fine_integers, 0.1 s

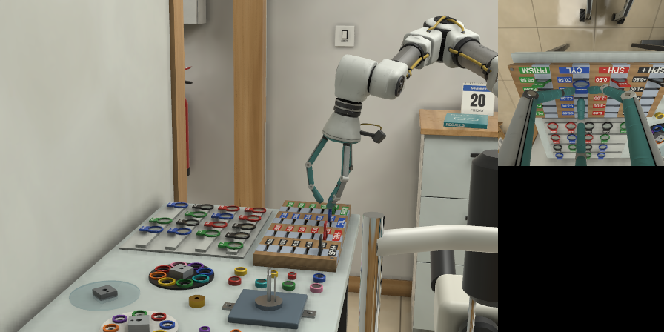R 494 -183 82, 19 1 -98, 44 89 10, 21, tips 0 -18 199, 17 10 200, -11 6 198. Base. Camera 244 1353 542, 26 -93 -24, -96 -27 0
49351,-18341,8173,6846,28788,855,2064,0,-1804,19933,1704,1002,19994,-1069,621,19755,0,0,0

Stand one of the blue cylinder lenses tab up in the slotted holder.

49341,-18439,7650,6889,28851,1060,585,0,-1351,19801,1217,382,19774,-1107,629,19768,16,12,1
